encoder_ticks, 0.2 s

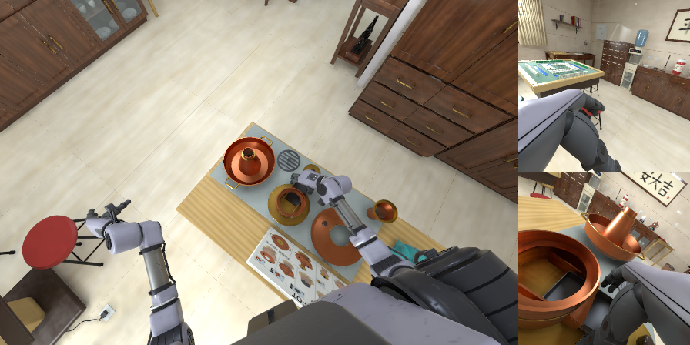R joints -18 15 95 42 -47 -40, 334 -297 47, -2 6 -100, 87 49 1, 81, tips 15 -2 124, 25 95 126, 5 95 125, -11 40 65, -27 38 58. L joints -4 10 97 -35 -57 116, 507 427 255, 69 -2 -72, -6 -100 -3, 96, tips 15 12 123, 26 -105 124, 5 -106 125, -16 -106 122, -40 -102 103. Torso joints 650. Base. Camera 208 -21 954, 29 -12 -95, -40 -92 0
1844,2224,3124,2525,1515,1589,81,15,-2,124,25,95,126,5,95,125,-11,40,65,-27,38,58,2003,2167,3151,1649,1402,3364,96,15,12,123,26,-105,124,5,-106,125,-16,-106,122,-40,-102,103,650,0,0,2048

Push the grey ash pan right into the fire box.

1837,2260,3156,2572,1533,1591,81,15,-1,124,25,94,126,5,95,125,-11,40,66,-27,37,59,2003,2166,3150,1649,1402,3364,96,15,12,123,26,-105,124,5,-106,125,-16,-106,122,-40,-102,103,650,0,0,2048
